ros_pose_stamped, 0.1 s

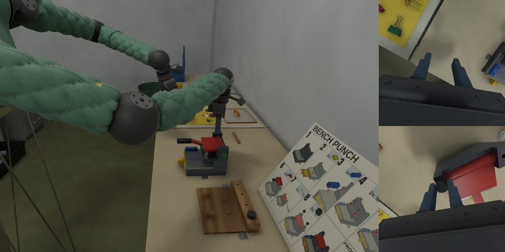R 797 306 919, 0 -1 -100, -12 -99 1, 24. L 600 505 964, 31 15 -94, 44 -90 0, 44. Base. Camera 700 -637 1349, -2 91 -41, 100 4 3
right_pose: {position: {x: 0.7967, y: 0.3057, z: 0.9186}, orientation: {x: 0.998, y: -0.060, z: -0.001, w: 0.004}}
right_gripper: {position: 0.0236}
left_pose: {position: {x: 0.5996, y: 0.5051, z: 0.9639}, orientation: {x: -0.959, y: -0.224, z: -0.169, w: 0.040}}
left_gripper: {position: 0.0436}
base: {forward: 0.0000, left: 0.0000, turn_left: 0.000}

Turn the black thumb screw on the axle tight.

right_pose: {position: {x: 0.7971, y: 0.3070, z: 0.9187}, orientation: {x: 0.950, y: -0.312, z: 0.000, w: 0.000}}
right_gripper: {position: 0.0206}
left_pose: {position: {x: 0.5995, y: 0.5051, z: 0.9638}, orientation: {x: -0.959, y: -0.224, z: -0.169, w: 0.040}}
